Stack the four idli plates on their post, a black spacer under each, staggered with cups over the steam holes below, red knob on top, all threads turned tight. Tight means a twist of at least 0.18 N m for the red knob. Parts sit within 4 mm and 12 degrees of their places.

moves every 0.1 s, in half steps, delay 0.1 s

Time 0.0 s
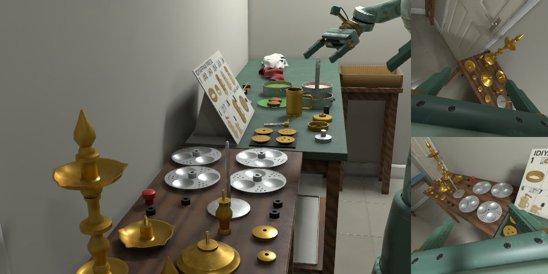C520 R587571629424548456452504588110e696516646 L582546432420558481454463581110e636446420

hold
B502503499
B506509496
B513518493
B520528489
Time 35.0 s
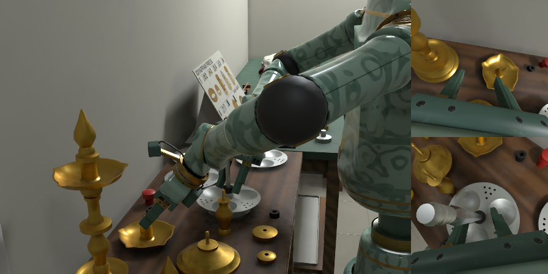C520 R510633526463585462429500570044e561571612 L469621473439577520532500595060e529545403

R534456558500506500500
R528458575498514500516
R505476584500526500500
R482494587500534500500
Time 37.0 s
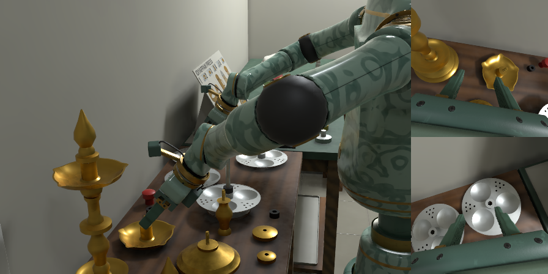C520 R493629610446582519533500595060e583563636 L469621473439577520532500595060e529545403

R495500523500510500500
hold
hold
hold
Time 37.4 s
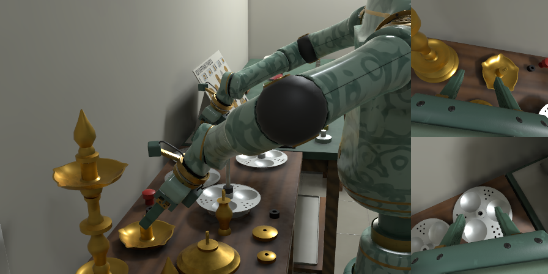C520 R491629617448582523541500591060e582563635 L469621473439577520532500595060e529545403

hold
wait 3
R494518501502500500484
R488536502
R484550502500498500500
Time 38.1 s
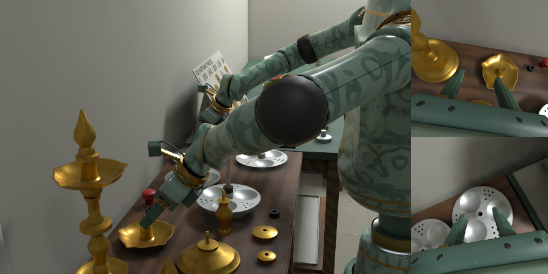C520 R490631617448582524541499591044e582564635 L469621473439577520532500595060e528545403

R486550504
R492544503
R496532503
R500516500
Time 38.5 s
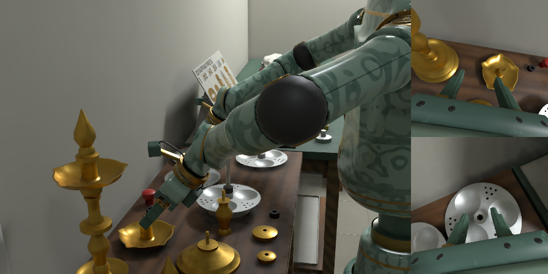C520 R487641618448582523540500592044e579568631 L469621473439577520532500595060e528545403

hold
hold
hold
R500498500500500500468
hold
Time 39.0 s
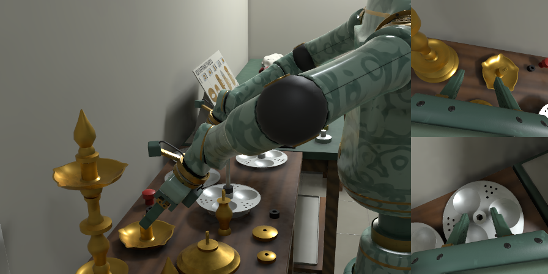C520 R487642617448582523540500592044e579569630 L469621473439577520532500595060e529545403

hold
R502500500
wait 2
R500486500
R500462500
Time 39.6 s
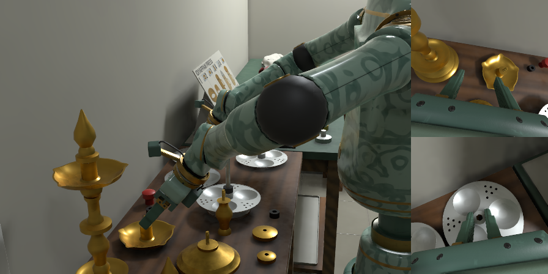C520 R487642617448582523540500592021e579569630 L469621473439577520532500595060e529545403

R507436491
R523422475500498500500
R540424456500496500500
R555436442500494500500
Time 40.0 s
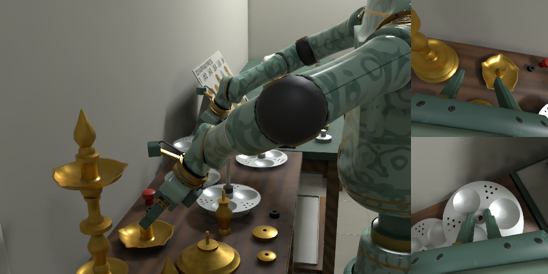C520 R490629614447582523539500592021e581565634 L469621473439577520532500595060e529545403

R560444433500494500500
R561448431500494500500
R563450429500494500500
R565450429500494500500
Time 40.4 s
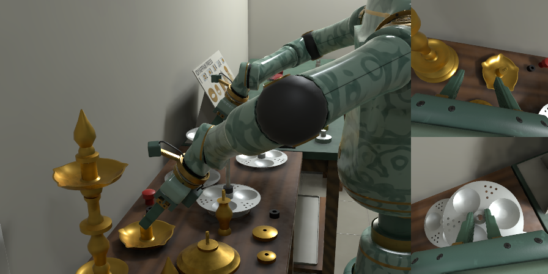C520 R503618601446582521536500593021e585561638 L469621473439577520532500595060e529545403

R565448429500494498500
R563450429500494498500
R554448424500494500500
R539448418500494500500
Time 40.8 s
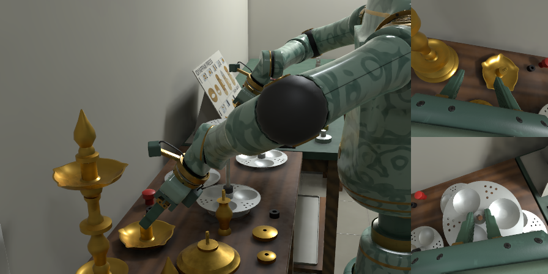C520 R516608586446582518532500595021e585559638 L469621473439577520532500595060e529545403

R516448411500492500500
R490452409
R468458410500494500500
R454462413
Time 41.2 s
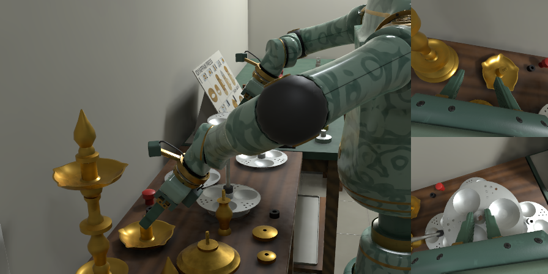C520 R517597568445582516528500596021e572558631 L469621473439577520532500595060e528545403

R454470428500496500500
R464476444
R479484466498498500500
R492492487498498500500
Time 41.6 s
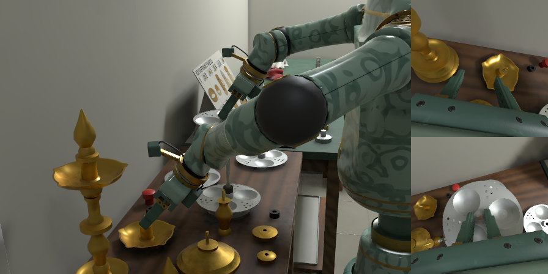C520 R509592555445582515525499597021e557555618 L469621473439577520532500595060e528545403

hold
hold
hold
R502500473
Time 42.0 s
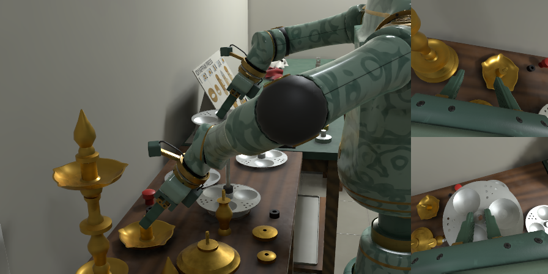C520 R508591554445582514525500597021e556554616 L469621473439577520532500595060e528545403

R505500447
R508502422
R508502410
R507502406
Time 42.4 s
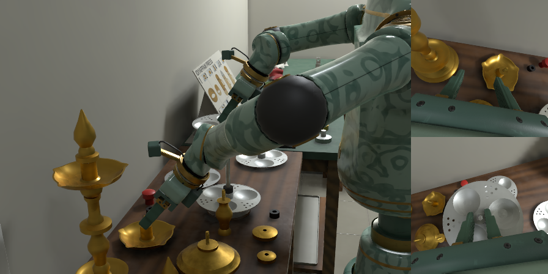C520 R509592542445582515525499597021e550553608 L469621473439577520532500595060e529545403

R509504414
R507512445
R504522473
R501530494
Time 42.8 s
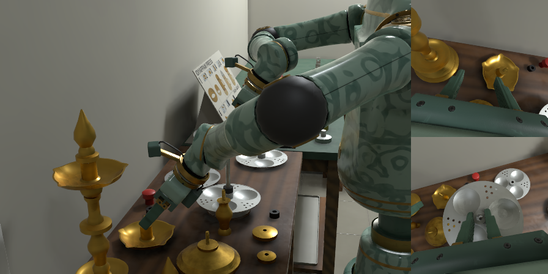C520 R510594527444582515525499597021e543551593 L469621473439577520532500595060e528545403

R502534500e508534499
R502542502e512540500
R502552502
R502572500
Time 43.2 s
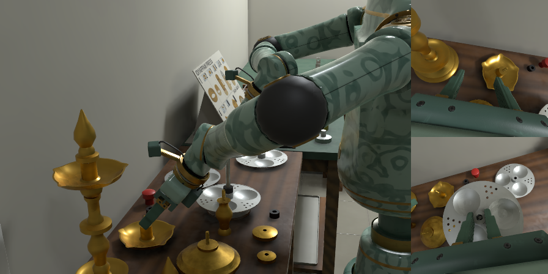C520 R510602527444582515525500597021e544558592 L469621473439577520532500595060e529545403

R502586500 L502500500
R502590500
R502580502500500500500
R502558502
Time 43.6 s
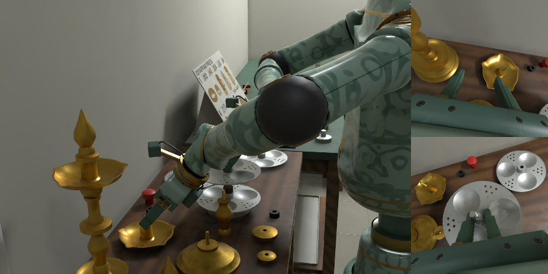C520 R510620527444582515525499597021e549568591 L469621473439577520532500595060e529545403

R502534500
R502516500
R502504500500500498523
hold
